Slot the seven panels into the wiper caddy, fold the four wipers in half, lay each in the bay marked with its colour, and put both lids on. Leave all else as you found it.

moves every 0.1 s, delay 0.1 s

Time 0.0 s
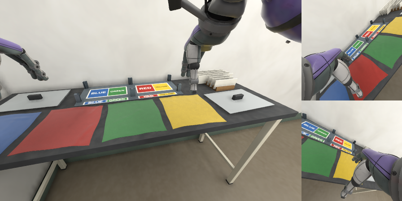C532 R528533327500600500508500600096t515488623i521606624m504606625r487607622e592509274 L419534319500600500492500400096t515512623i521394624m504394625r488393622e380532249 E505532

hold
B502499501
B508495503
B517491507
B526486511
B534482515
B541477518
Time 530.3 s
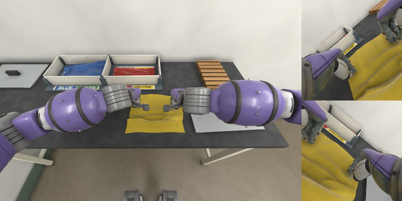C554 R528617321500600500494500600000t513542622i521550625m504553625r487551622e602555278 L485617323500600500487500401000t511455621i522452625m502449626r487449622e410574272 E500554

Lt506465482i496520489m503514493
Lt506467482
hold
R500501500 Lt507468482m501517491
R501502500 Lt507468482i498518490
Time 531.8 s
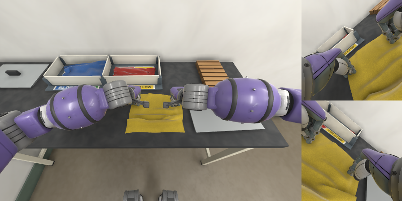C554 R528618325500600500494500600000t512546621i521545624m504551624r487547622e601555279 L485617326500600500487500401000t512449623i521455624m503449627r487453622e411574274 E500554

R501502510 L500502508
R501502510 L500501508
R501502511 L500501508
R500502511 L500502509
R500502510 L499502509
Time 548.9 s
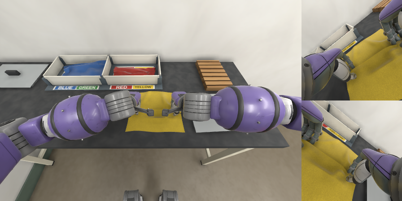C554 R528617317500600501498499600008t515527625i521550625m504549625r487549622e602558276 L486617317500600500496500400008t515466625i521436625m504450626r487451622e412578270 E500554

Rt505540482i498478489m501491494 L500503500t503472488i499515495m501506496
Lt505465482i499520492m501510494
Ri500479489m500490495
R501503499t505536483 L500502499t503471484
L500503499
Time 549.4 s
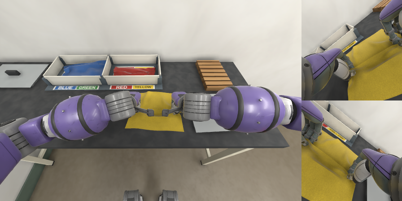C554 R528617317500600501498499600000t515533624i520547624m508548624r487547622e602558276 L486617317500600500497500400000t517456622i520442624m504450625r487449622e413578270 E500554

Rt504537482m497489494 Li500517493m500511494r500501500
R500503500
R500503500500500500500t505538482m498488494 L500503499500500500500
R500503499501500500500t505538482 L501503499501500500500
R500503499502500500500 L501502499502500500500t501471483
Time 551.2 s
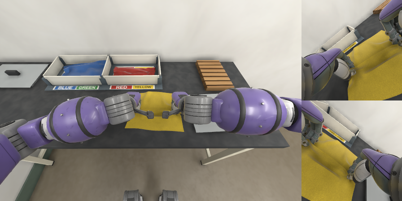C554 R528616317500600504497496600000t515533624i521546624m504548626r487547622e603558275 L486616317500600504496504400000t519456622i522442624m506450625r487449622e412578269 E500554

R500490500 L500490500
R501490500 L500490500
R500490500 L500490500
R500490500 L500490500
R500489500 L500489500
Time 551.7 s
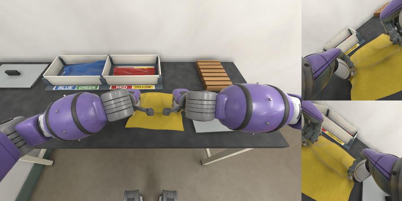C554 R528611317500600504498496600000t515533624i521547624m504548626r487547622e603556276 L486611317500600504496504400000t519455622i522442624m506450625r487449622e412577271 E500554

R500490500 L500490500
R500494500 L500494500
hold
hold
hold
R500498500 L500498500
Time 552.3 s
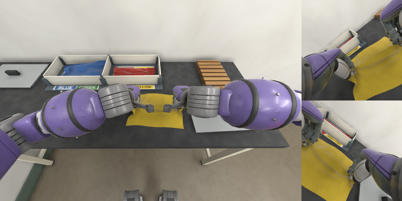C554 R528607317500600504498496600000t515533624i521547624m504548626r487547622e604555276 L486607317500600504496504400000t519455622i522442624m506450625r487449622e412576272 E500554

R500495500 L500495500
R500490500 L500490500
R500486500e501491503 L500487500
R500483500e501489504 L500482500
R500480500 L500479500
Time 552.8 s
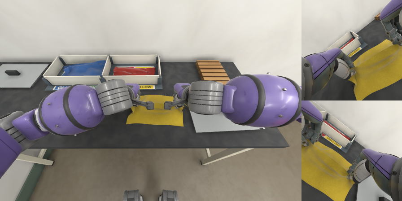C554 R528603317500600504497496600000t515533624i521547624m504548626r487547622e604553277 L486604317500600504496504400000t519455622i522442624m506450625r487449622e413575273 E500554

R500477500 L500477500e503489511
R501476501 L500476500
R501477501 L500476501
R501477501 L500477501
R500476502 L500476502
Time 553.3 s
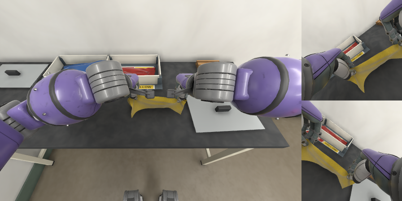C554 R528591317500600504498496600000t515533624i521547624m504548626r487547622e604547278 L486591317500600504496504400000t519455622i522442624m506450625r487449622e414570278 E500554

R500476503 L500477502
R500477503500499500500e500485503 L500476503e502482512
R500477503 L500476504501500500500e498476513
R500477504 L499477504e497472513
R500479504 L499479504e497473511
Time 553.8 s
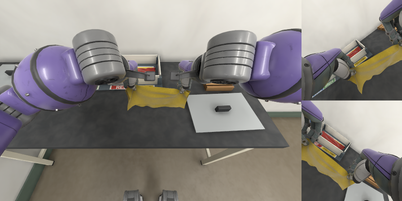C554 R528579319500600505497495600000t515533624i521547624m504548626r487547622e604541280 L486579318500600505496505400000t519455622i522442624m506450625r487449622e415563284 E500554

R500481504 L500481504e498476509
R500485503501499500500 L500485503e499482506
R500489502 L500489502e499486504
R500493501 L500492501e499487503
R500496501
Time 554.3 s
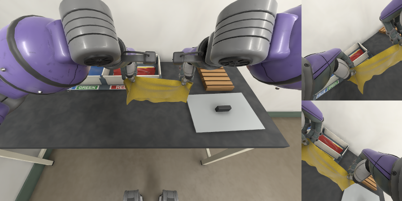C554 R528570320500600505496495600000t515533624i521547624m504548626r487547622e604536281 L486570320500600505496505400000t519455622i522442624m506450625r487449622e414552288 E500554

hold
hold
hold
hold
hold
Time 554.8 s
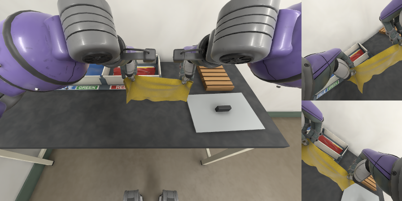C554 R528570320500600505496495600000t515533624i521547624m504548626r487547622e604536281 L486570320500600505496505400000t519455622i522442624m506450625r487449622e414550289 E500554

hold
hold
hold
hold
hold
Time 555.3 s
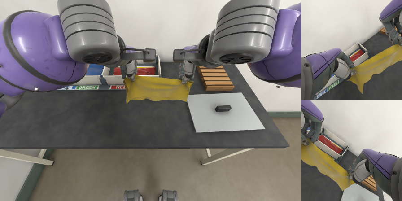C554 R528570320500600505496495600000t515533624i521547624m504548626r487547622e604536281 L486570320500600505496505400000t519455622i522442624m506450625r487449622e414550289 E500554

hold
hold
hold
hold
hold
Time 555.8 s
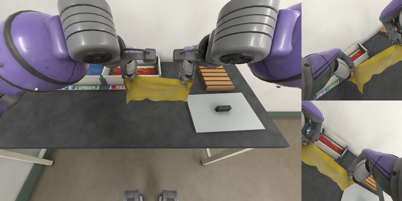C554 R528570320500600505496495600000t515533624i521547624m504548626r487547622e604536281 L486570320500600505496505400000t519455622i522442624m506450625r487449622e414550289 E500554

hold
hold
hold
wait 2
R499499502 L499499503
R497498505 L497498506e495491499
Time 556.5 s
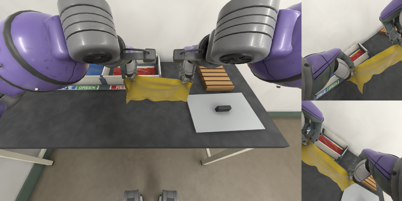C554 R528570320500600505496495600000t515533624i521547624m504548626r487547622e604536281 L486570320500600505496505400000t519455622i522442624m506450625r487449622e414550289 E500554

R494496510 L494496510e491485498
R492495513 L492495512e491487497
R490494517 L490494516501500500500e493492497
R489494520 L488494520e492495496
R488495522 L487494523
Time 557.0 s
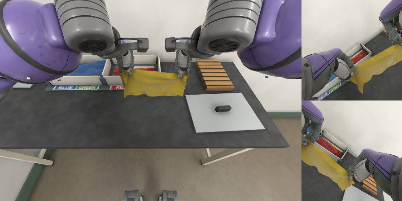C554 R525568326500600505496495600000t515533624i521547624m504548626r487547622e600535285 L483568325500600505496505400000t519455622i522442624m506450625r487449622e410545288 E500554

R487495523 L486495523
R487497523 L487497523
R486498524 L486498524
R486500524 L486499525501499500500
R486500524 L486500524
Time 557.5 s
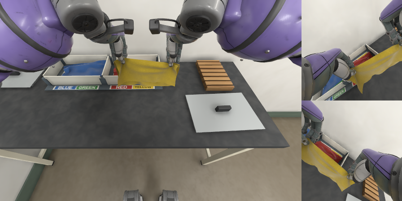C554 R518566339500600505496495600000t515533624i521547624m504548626r487547622e592534291 L475565338500600505496505400000t519455622i522442624m506450625r487449622e407544286 E500554

R487500525501500500500e484497509 L487500524501500500500
R487500524e485496508 L487500524
R487500524 L486500525501500500500
R487500524501500500500 L486501524
R487499525 L487500524501500500500
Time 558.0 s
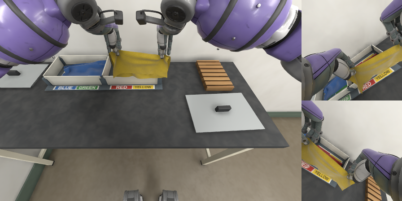C554 R511566351500600505496495600000t515533624i521547624m504548626r487547622e582533296 L468566351500600506497506400000t519455622i522442624m506450625r487449622e406543285 E500554

R486500525 L487500524
R486500524502500501500 L486500524501500500500
R486500524 L486500524501500500500
R487500524 L487500524
R487500524 L487500524501500500500
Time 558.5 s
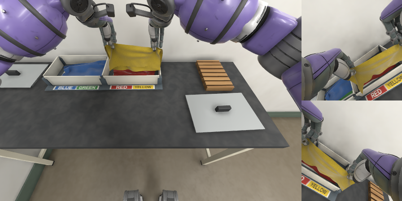C554 R504566363499600507496493600000t515533624i521547624m504548626r487547622e572533300 L462566362500600507497507400000t519455622i522442624m506450625r487449622e407543286 E500554

R487501523 L487501523
R488503521501500500500 L488502521502500500500
R491507517e483499503 L490507517
R493513513502500500500e488502502 L492513513
R496518508 L496518508501500500500
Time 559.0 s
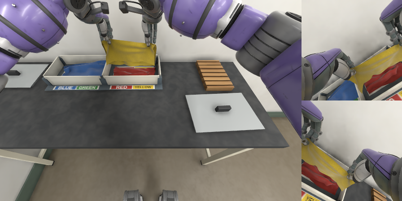C554 R498568375499600508496492600000t515533624i521547624m504548626r487547622e561533302 L455568374500600508497508400000t519455622i522442624m506450625r487449622e410543288 E500554

R498522503 L499521504
R499520501501501500500 L500521501501500500500
R499518500 L499518500501500500500
R500513500501500500500 L499513500501500500500
R501510500 L500509500
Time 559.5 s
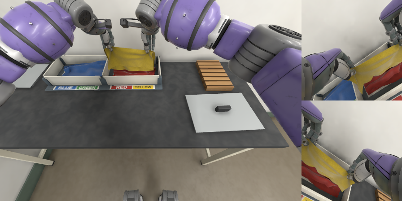C554 R497578376500600509497491599000t515533624i521547624m504548626r487547622e559538302 L454578376500600510497510401000t519455622i522442624m506450625r487449622e410548287 E500554

L501504500
L500502500
hold
hold
hold
R500500500
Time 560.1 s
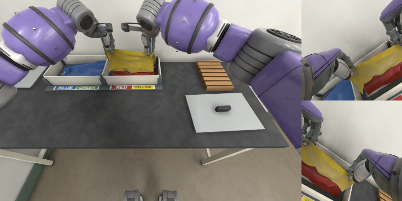C554 R497580376500600510496490599000t515533624i521547624m504548626r487547622e559539302 L454580376500599510497510401000t519455622i522442624m506450625r487449622e410549286 E500554

hold
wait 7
R500500499 L500500499
R500501498 L500501498
R501502496 L501502496
R501503495 L501502495
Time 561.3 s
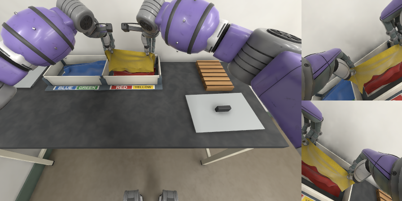C554 R497580376500600510496490599000t515533624i521547625m504548626r487547622e559539302 L454580376500599510497510401000t519455622i522442624m506450625r487449622e410549286 E500554

R501503494500499500500 L501503493
R501504493 L501504492500499500500
R501504492 L501504491
R501504491 L501504491
R501504491 L501504492
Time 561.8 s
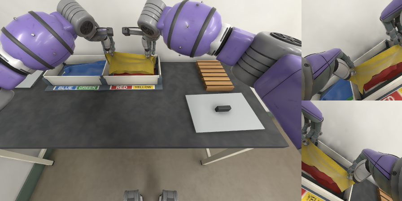C554 R497581373499599510495490599000t515533624i521547625m504548626r487547622e562541301 L455581372500599510498510401000t519455622i522442624m506450625r487449622e408550284 E500554

R501505492500499500500 L501504492
R501506494 L501505493
R501507496 L501507494
R500508497e502500500 L500508497
R500509499 L500509498
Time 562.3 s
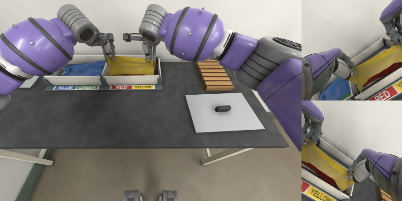C554 R498584369499599510495490599000t515533624i521547625m504548626r487547622e565543301 L455584368500599510498510401000t519455622i522442624m506450625r487449622e406552282 E500554

R500508500 L500509500
R501508502 L500509501
R500509503 L500509503
R500509504 L500508504
R500506503501500500500 L500507504501500500500
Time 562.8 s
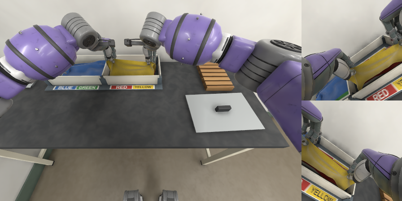C554 R498588369499600510495490599000t515533624i521547625m504548626r487547622e565544300 L455588368500599510498510401000t519455622i522442624m506450625r487449622e406554282 E500554

R500505503 L500506503
R500504502 L500504502
L500503502e500498501
R500501501
hold
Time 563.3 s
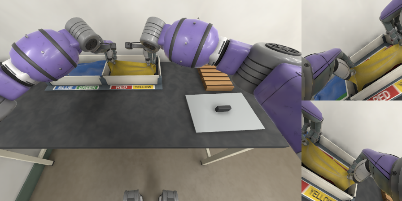C554 R498591371499599511495489599000t515533624i521547625m504548626r487547622e564545300 L455591370500599511498511401000t519455622i522442624m506450625r487449622e407555282 E500554

hold
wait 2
R500499500 L500498500
R500497499 L500496499
R500493499 L500494499
R500490499 L500492500
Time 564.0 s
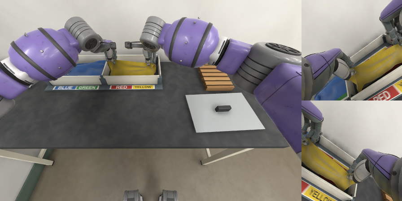C554 R498590371499599511495489599000t515533624i521547625m504548626r487547622e564545300 L455590370500599511498511401000t519455622i522442624m506450625r487449622e407554282 E500554

R500489498 L500490500499499500500
R500488498 L500489499
R500488497 L500489498
R500488497499500500500 L500489498
R500490496 L500490497
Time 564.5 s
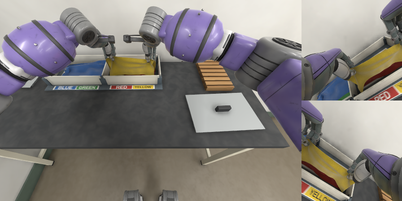C554 R498584369499599511495489599000t515533624i521547625m504548626r487547622e565542301 L455585369500599510499510401000t519455622i522442624m506450625r487449622e406552283 E500554

R500490496 L500491497
R500492497 L500493498
R500495498 L500496499
R500498499 L500498499
hold
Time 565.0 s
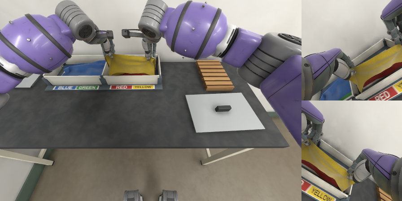C554 R498580368499600510495490599000t515533624i521547625m504548626r487547622e565541301 L455581368500599510498510401000t519455622i522442624m506450625r487449622e406551283 E500554

hold
hold
hold
hold
hold
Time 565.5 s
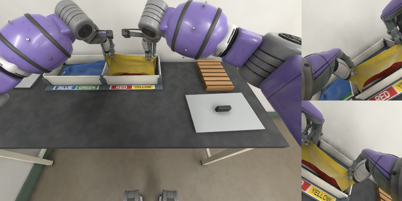C554 R498580368499600510495490599000t515533624i521547625m504548626r487547622e565541301 L455581368500599510498510401000t519455622i522442624m506450625r487449622e406551283 E500554

hold
hold
hold
hold
hold
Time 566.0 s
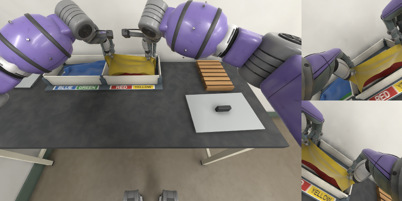C554 R498580368499600510495490599000t515533624i521547625m504548626r487547622e565541301 L455581368500599510498510401000t519455622i522442624m506450625r487449622e406551283 E500554

hold
hold
hold
R500500499 L500501499
R500501498 L500501498
R501502497 L500502497
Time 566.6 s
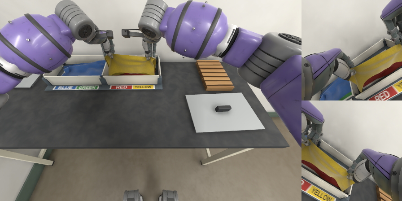C554 R498580368499600510495490599000t515533624i521547625m504548626r487547622e565541301 L455581368500599510498510401000t519455622i522442624m506450625r487449622e406551282 E500554

R501503495 L500502495
R501503494 L499503494499501500500
R500505494e504499499 L499504494
R500507496 L500506495
R500508498 L500507497
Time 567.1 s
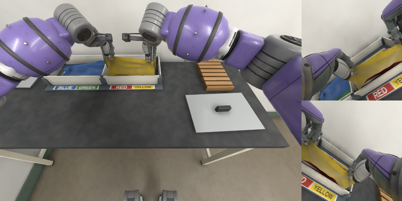C554 R498582365499599510495490599000t515533624i521547625m504548626r487547622e567541300 L455583365500600510498510400000t519455622i522442624m506450625r487449622e404551281 E500554

R500509500 L500509499
R500509502 L500509501
R500509504 L500508503
R500508505501500500500 L500507505
R500507506 L500506506501500500500
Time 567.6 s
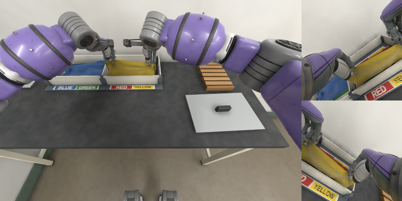C554 R498587366499600510495490599000t515533624i521547625m504548626r487547622e567543300 L455587366500600510498510400000t519455622i522442624m506450625r487449622e404553280 E500554

R500506506 L500506506
R500505505 L500505505
R500505505 L500505504
R500504503 L500503503
R500502502 L500502503
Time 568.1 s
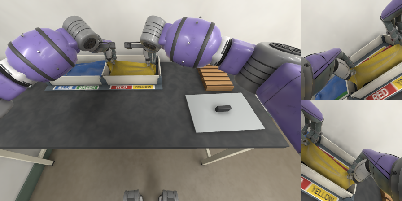C554 R498589369499599511495489599000t515533624i521547625m504548626r487547622e565545300 L455590368500599510498510401000t519455622i522442624m506450625r487449622e406554281 E500554

R500501501
hold
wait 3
R500501501 L500501501
R500502503501500500500 L500502502501500500500
R500503505 L500504504
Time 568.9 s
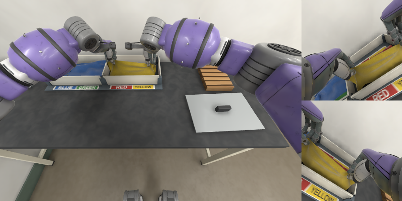C554 R498590369499599511495489599000t515533624i521547625m504548626r487547622e565545300 L455590369500599510498510401000t519455622i522442624m506450625r487449622e406555281 E500554

R500504506 L499505506501500500500
R500505508501500500500 L499506508501500500500
R500507509 L500506509502500499500
R500508510502500499500 L500507510e504500503
R500507510 L500507510502500500500
